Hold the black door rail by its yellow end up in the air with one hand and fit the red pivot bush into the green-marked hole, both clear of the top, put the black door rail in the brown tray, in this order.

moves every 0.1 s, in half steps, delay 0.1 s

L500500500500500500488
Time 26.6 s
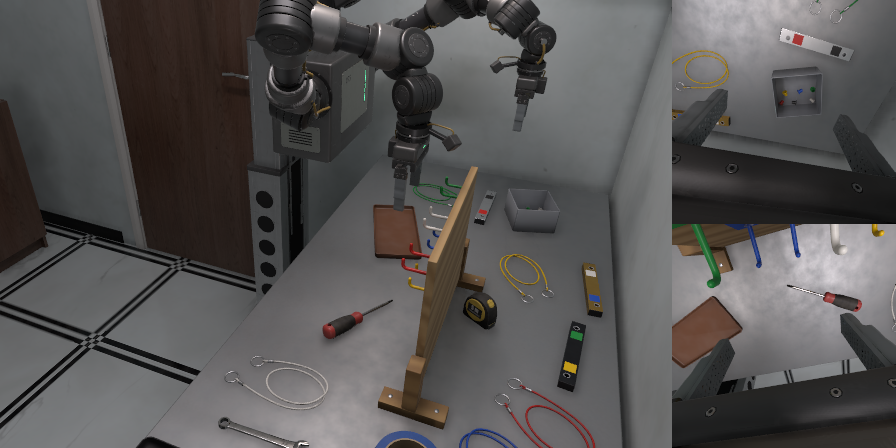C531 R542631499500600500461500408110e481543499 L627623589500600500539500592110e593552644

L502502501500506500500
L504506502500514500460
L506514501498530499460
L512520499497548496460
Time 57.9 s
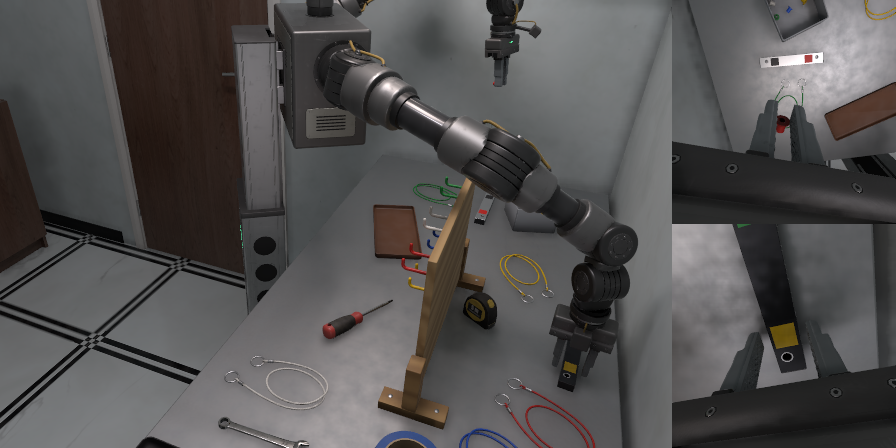C531 R623699443500600500588500452045e573593459 L621608624510599490432500426015e567531672

R500506500
hold
hold
R500500500500500500460
R500500500500500500460
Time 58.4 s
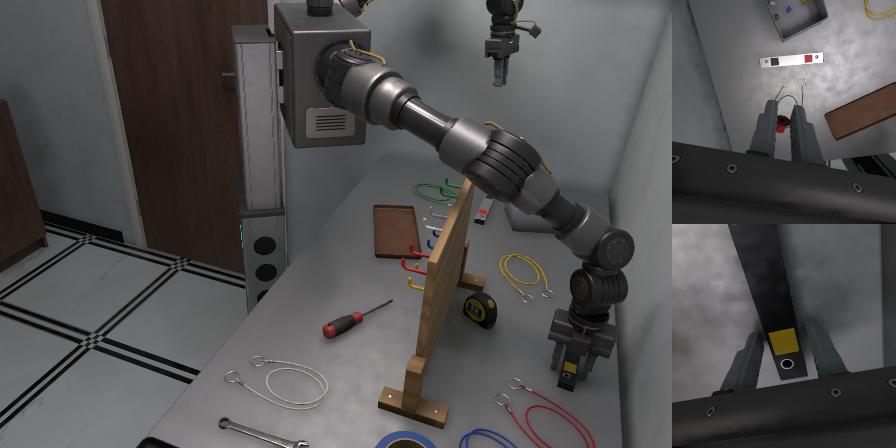C531 R623701443500600500588500452045e574594460 L621608624510599490432500426015e567531672

R500500500500500500460
R500498500500500500469
hold
hold
hold
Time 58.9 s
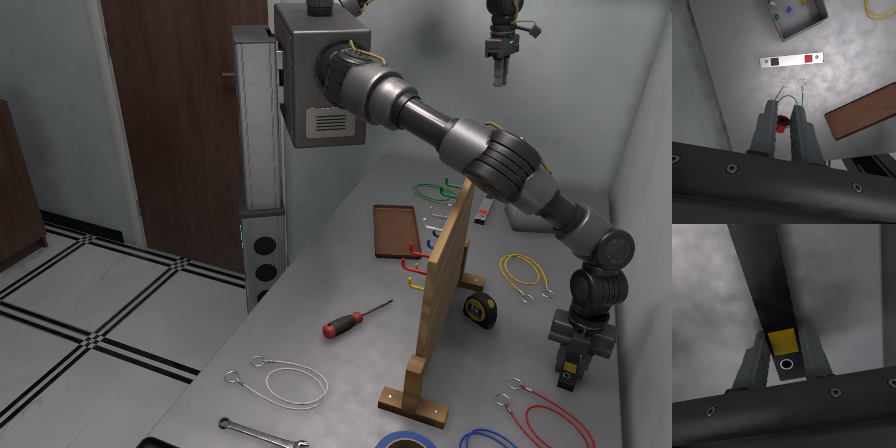C531 R623701443500600500588500452029e574594460 L621608624510599490432500426015e567531672

hold
hold
hold
R499498502
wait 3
R500488500
R500476500 L499500497
R499456502 L500498487
R497440505500498500500 L503494472
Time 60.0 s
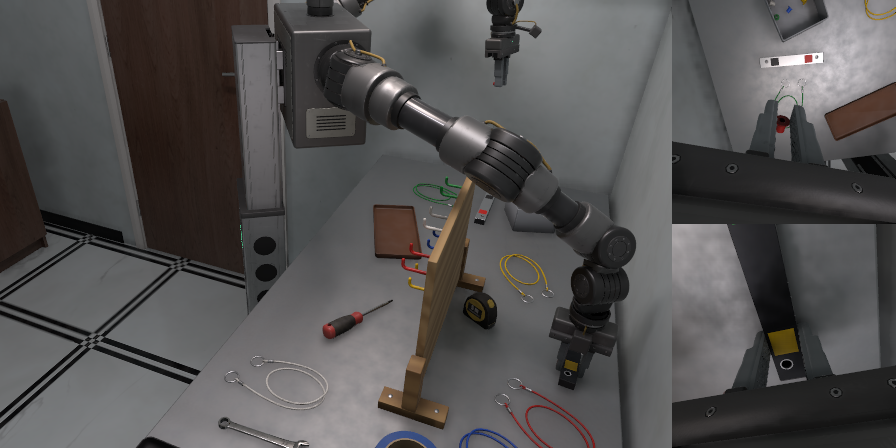C531 R623699443500600500588500452029e574593459 L621608624510599490432500426015e567531671

R501424516500496500500 L506488446
R505418530500492500500 L508484421499500497500
R511422556500486500500 L513484394493500492500
R516434576502482501500 L517490382486500484500
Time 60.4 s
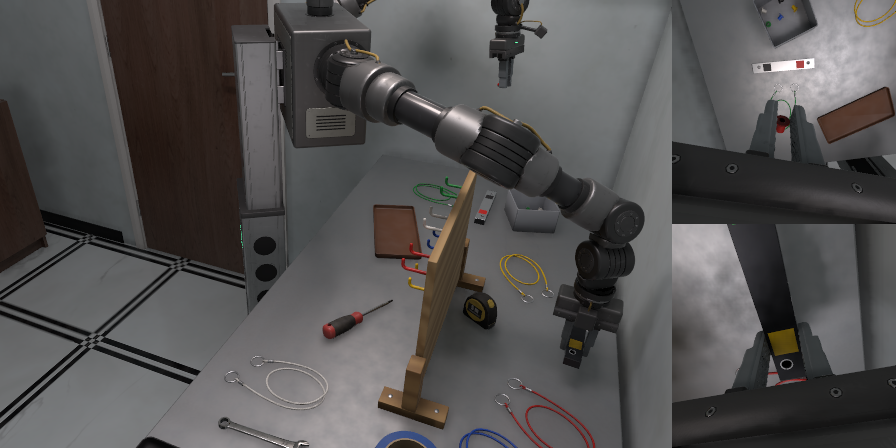C531 R623685446500600499589500455029e570585455 L622606614510599490432500426015e568531662

R520446599502480501500 L521504380476498469500
R522456616500480500500 L526520383464498456500
R523468623500482500500e537476533 L529540393454498446500
R524474626500482500500e546480542 L530556405446498440500
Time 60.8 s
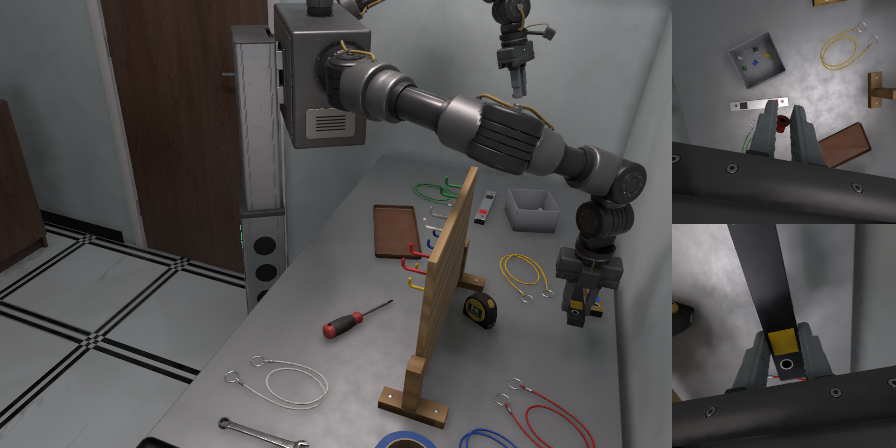C531 R627673467500600499595500468029e574578458 L627608587532591474433502426015e572539659

R525478624502482501500 L528574417442498438500
R524482621502484501500 L526586430444498439500
R521484613502486501500 L521592448452498445500
R520484603500486500500 L518588466457498452500
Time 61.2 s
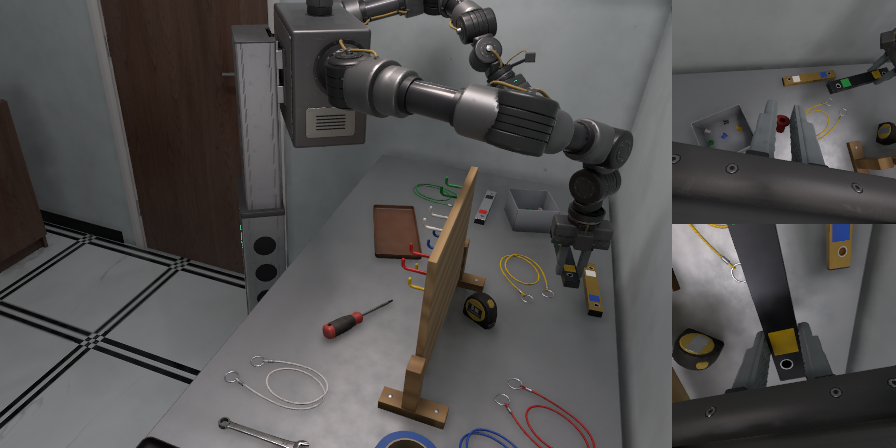C531 R632669491500600499598500479029e584576467 L632623571563557446434502425015e580566668

R519484605500484500500 L517588477462498457500e495712527
R520482612500484500500 L520590483464496461500e480706503
R521480613502484501500 L523584487472496467500
R522480604503486499500 L522568484480498474500
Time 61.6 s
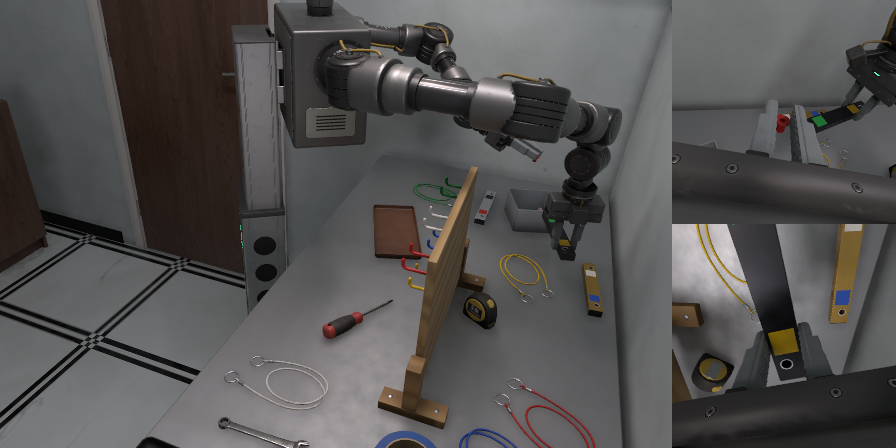C531 R637666512500600499599500489029e593574480 L636640565574524437436500424015e578602668

R514484580503488499500e530482559 L521554482488498485500
R509488552500492500500e520472547 L518540483
R506490532e513476532 L516526486499500497500
R501496514500498500500 L511518492
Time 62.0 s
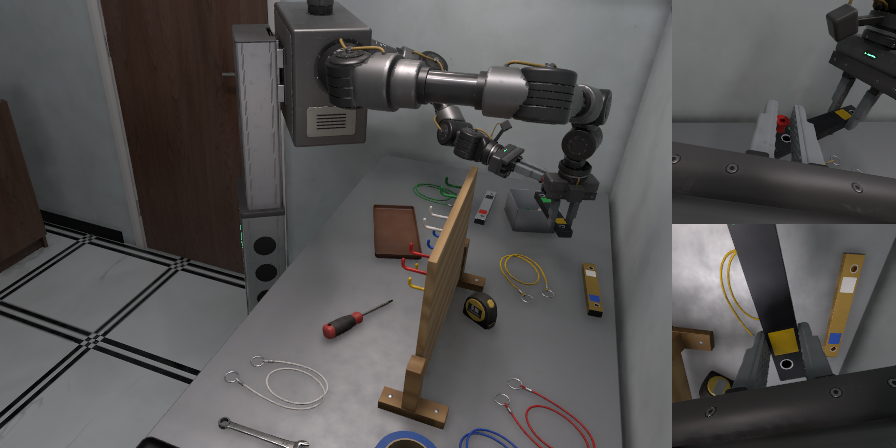C531 R640663526500600500600500497029e597571489 L640649562576512437436500423015e575611662

L509508496
hold
hold
hold
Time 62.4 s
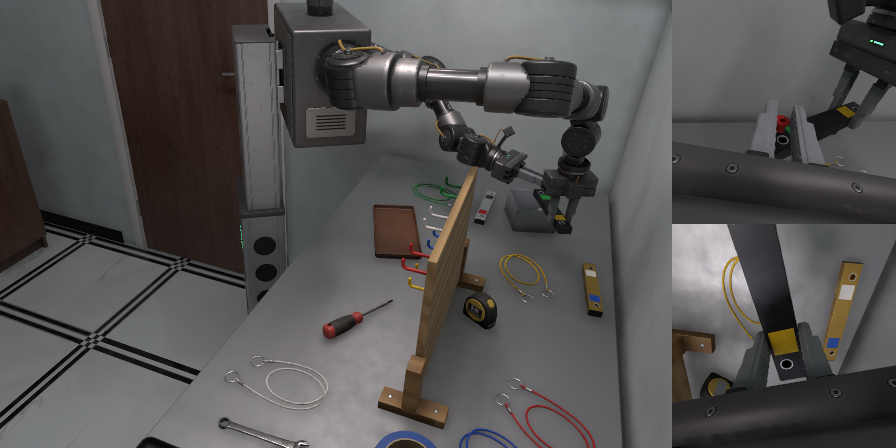C531 R640663528500600499600500498029e598570491 L642652560576512437436501423015e575613659

hold
hold
hold
L495504497499500502500
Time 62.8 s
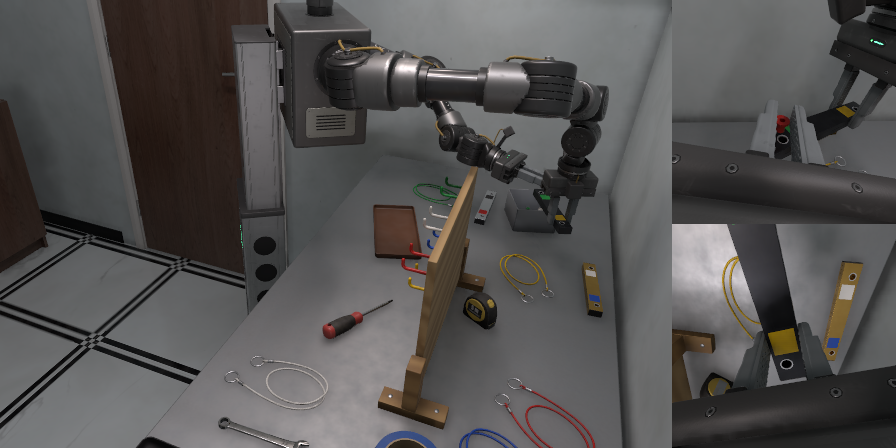C531 R640663528500600499600500498029e598570491 L642652560576512437436500423015e575613659

L493506496
R499498502 L491508495
L495506497
L496506498
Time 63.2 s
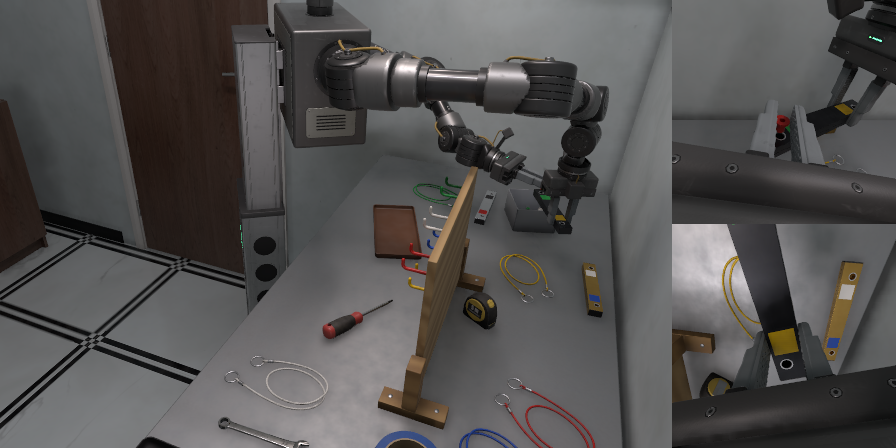C531 R640663528500600499600500498029e598570491 L641653560576512437436500423015e575614659

L498504499
L500504500
L500502500
L500502500
